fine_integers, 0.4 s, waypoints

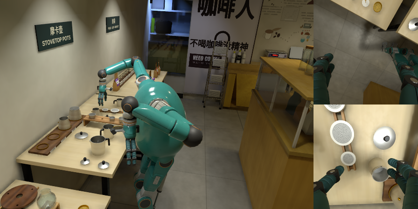R 328 -465 970, 0 3 -100, 33 94 2, 90, tips 0 -54 145, 12 53 147, -12 53 147. L 201 488 1110, 0 1 -100, 3 -100 -1, 126, tips 0 75 145, 12 -74 147, -12 -74 147. Base. Camera 289 1392 1734, -20 -90 -39, -98 20 5
32770,-46483,96952,-5250,-30915,-397,9019,0,-5414,14531,1151,5318,14669,-1152,5310,14668,20097,48806,111024,-31344,-491,14,12610,0,7512,14546,1152,-7408,14654,-1151,-7408,14654,0,0,0

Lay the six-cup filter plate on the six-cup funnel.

22987,-50126,90319,-4422,-31036,-220,9058,0,-5418,14525,1151,5355,14665,-1152,5347,14665,20125,48812,111010,-31338,-491,15,12610,0,7515,14544,1151,-7407,14654,-1152,-7407,14654,2,6,1
